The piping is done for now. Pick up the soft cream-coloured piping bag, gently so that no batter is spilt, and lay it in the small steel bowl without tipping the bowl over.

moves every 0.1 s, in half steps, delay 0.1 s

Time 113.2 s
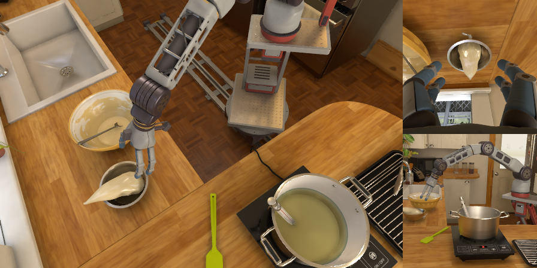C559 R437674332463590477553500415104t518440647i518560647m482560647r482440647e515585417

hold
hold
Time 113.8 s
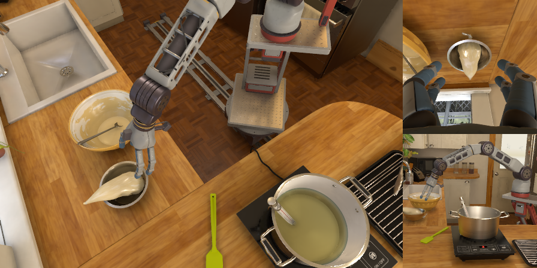C559 R437674332463590477553500415104t518440647i518560647m482560647r482440647e515585417

hold
hold
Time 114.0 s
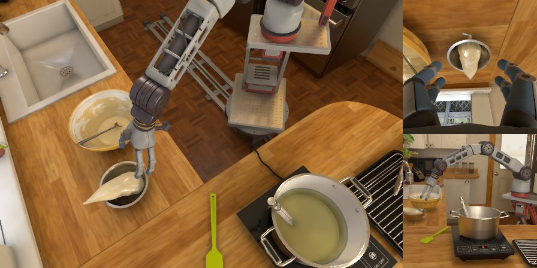C559 R436674332463590477553500415104t518440647i518560647m482560647r482440647e515585417

hold
hold
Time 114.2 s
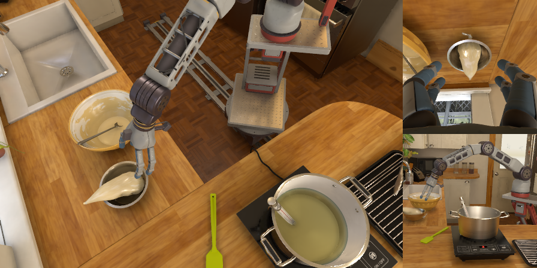C559 R436674332463590477553500415104t518440647i518560647m482560647r482440647e515585417

hold
hold
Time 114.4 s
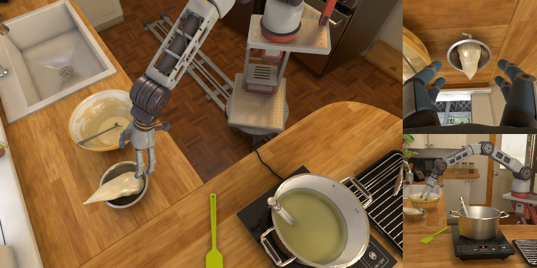C559 R436674332463590477553500415104t518440647i518560647m482560647r482440647e515585417

done
